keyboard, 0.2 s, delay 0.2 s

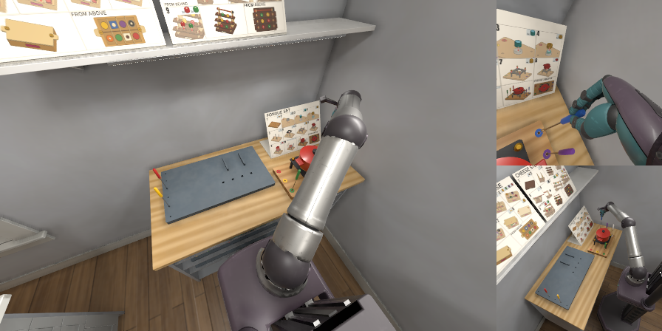R 457 534 759, 2 100 6, 48 -7 87, 2, tips 15 37 124, 24 50 125, 6 58 125, -10 38 58, -22 41 52. Base. Camera 832, 0 76 65, 100 0 0

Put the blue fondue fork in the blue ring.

> d1 f10 x2
